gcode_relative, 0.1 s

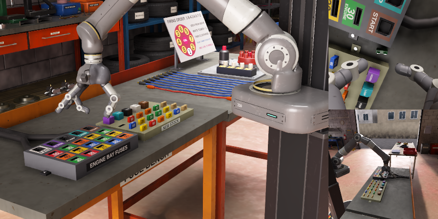R 392 -508 51, 4 5 -100, 64 -77 -2, 51, tips 0 -42 168, 30 124 157, 0 32 160, -30 125 157. Base. Camera 1146 989 563, -55 -79 -29, -82 58 -2

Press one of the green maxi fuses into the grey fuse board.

G91 G1 X-0.2 Y0.1 Z-2.8 A-0.3 B0.6 C-1.6 S38.5
M100 (thumb) 0.0 4.4 3.3
M100 (index) 0.0 -1.3 1.3
M100 (middle) 0.0 -5.2 -1.8
M100 (ring) 0.0 -1.3 1.3
